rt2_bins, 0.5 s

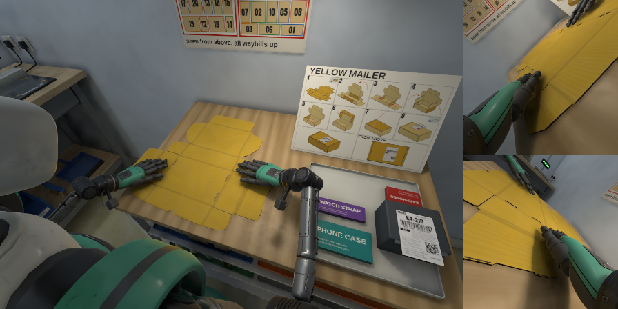R 518 -215 742, 9 25 -96, 34 90 27, 30, tips 55 104 74, 28 144 97, 4 154 101, -19 145 98, -40 121 88. L 405 185 740, 26 -9 -96, -90 35 -27, 31, tips 56 -104 74, 26 -144 96, 5 -155 100, -18 -145 97, -40 -122 85. Base. Camera 101 -326 1392, 61 30 -73, 35 -93 -9

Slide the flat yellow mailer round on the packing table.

0 138 130 128 129 127 133 188 128 128 128 127 128 127 127 126 129 128 129 127 128 128 128 127 126 128 128 128 131 213 128 128 128 128 129 129 128 131 130 128 128 128 128 128 128 128 128 128
